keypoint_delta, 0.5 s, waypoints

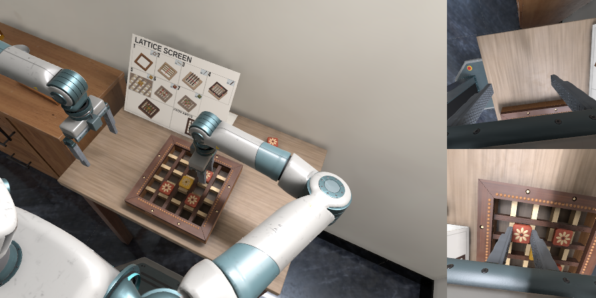R -12 883 465, 0 100 0, -43 0 -91, 39. L -350 801 514, 0 100 0, 42 0 91, 128. Base. Camera 940, 5 84 54, 100 -5 0

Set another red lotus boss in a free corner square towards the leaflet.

R500511500495500491504500509 L500500500
